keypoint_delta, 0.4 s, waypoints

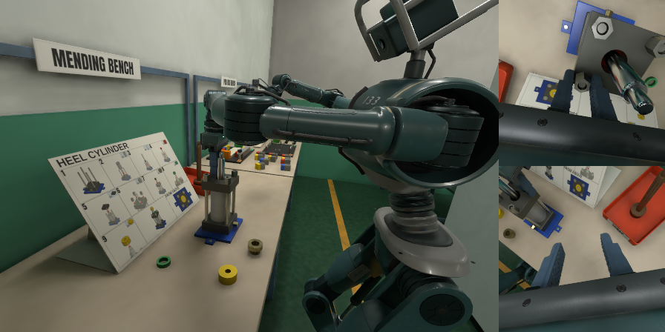R 14 121 939, -54 77 -33, -52 0 86, 49. L -95 241 721, 0 100 0, -19 0 -98, 22. Base. Camera 430, 2 30 95, 100 -5 0

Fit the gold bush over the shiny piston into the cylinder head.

R500500500 L500494500498499494501499504 B500500500
